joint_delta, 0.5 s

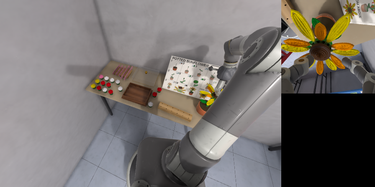R joints 33 26 7 93 -47 83 6, 498 -324 251, -25 -24 -94, 70 -72 0, 64, tips 0 -45 176, 30 121 160, 0 43 178, -30 120 161. Torso joints 702. Base. Camera 12 164 811, 58 6 -81, 10 -99 0

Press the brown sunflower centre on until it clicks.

R501530494456495509486501t500500500i500502497m500500500r500504496 B500500500
